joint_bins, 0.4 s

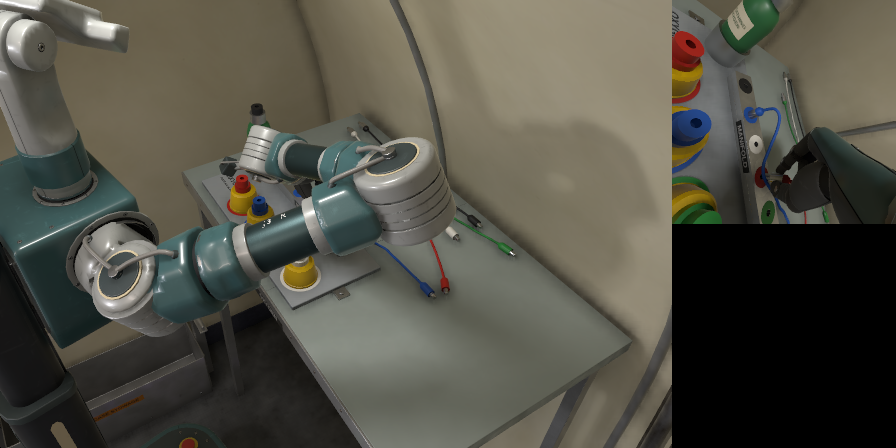R joints 119 36 -117 134 -125 73 -109, 461 -54 73, 21 -31 -93, 88 48 4, 2, tips 16 34 125, 17 57 126, 7 45 63, -10 42 56, -21 38 54. Torso joints 624. Base. Camera -93 -688 794, 50 55 -67, 74 -67 0

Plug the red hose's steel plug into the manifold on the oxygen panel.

126 127 127 131 120 133 135 0 128 128 128 128 128 128 128 128 128 128 128 128 128 128 128 128 128 128 128
